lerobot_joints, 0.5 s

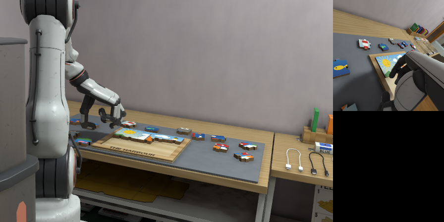R joints -28 -1 118 -65 74 82, 537 101 47, 4 -1 -100, 60 -80 3, 27, tips 24 33 155, 24 101 157, 9 62 105, -14 57 94, -30 55 84. Torso joints 310. Base. Camera -592 -445 434, 93 27 -24, 29 -95 8
{"j1.pos": -28.1, "j2.pos": -0.6, "j3.pos": 117.7, "j4.pos": -64.7, "j5.pos": 74.1, "j6.pos": 82.1, "grip.pos": 20, "thumb_x.pos": 23.7, "thumb_y.pos": 32.5, "thumb_z.pos": 154.9, "index_x.pos": 23.5, "index_y.pos": 100.9, "index_z.pos": 156.9, "middle_x.pos": 9.1, "middle_y.pos": 61.6, "middle_z.pos": 105.0, "ring_x.pos": -13.9, "ring_y.pos": 57.1, "ring_z.pos": 93.5, "little_x.pos": -30.0, "little_y.pos": 55.3, "little_z.pos": 84.3, "t1.pos": 310.1, "forward.pos": 0.0, "left.pos": 0.0, "turn_left.pos": 0.0}

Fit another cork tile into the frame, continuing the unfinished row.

{"j1.pos": -39.8, "j2.pos": 17.9, "j3.pos": 96.3, "j4.pos": -65.3, "j5.pos": 109.8, "j6.pos": 96.9, "grip.pos": 20, "thumb_x.pos": 23.7, "thumb_y.pos": 32.6, "thumb_z.pos": 154.9, "index_x.pos": 23.6, "index_y.pos": 100.9, "index_z.pos": 156.9, "middle_x.pos": 9.2, "middle_y.pos": 62.2, "middle_z.pos": 104.5, "ring_x.pos": -13.9, "ring_y.pos": 57.1, "ring_z.pos": 93.7, "little_x.pos": -29.9, "little_y.pos": 55.5, "little_z.pos": 84.0, "t1.pos": 310.1, "forward.pos": 0.0, "left.pos": 0.0, "turn_left.pos": 0.0}
